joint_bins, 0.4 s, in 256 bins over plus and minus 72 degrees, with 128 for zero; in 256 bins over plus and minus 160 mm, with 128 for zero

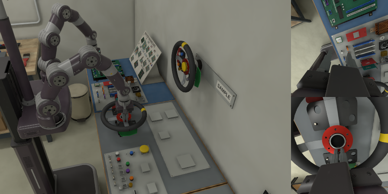R joints -9 27 28 96 0 28 -83, 443 -129 966, 1 0 -100, 100 3 1, 7. L joints 37 13 18 112 0 37 23, 333 392 1063, 1 0 -100, 87 -50 1, 46. Torso joints 785. Base. Camera 247 -1178 1951, 23 76 -61, 96 -28 2

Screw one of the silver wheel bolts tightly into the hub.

128 129 128 127 128 128 220 0 128 128 128 128 128 128 128 125 128 128 128 128
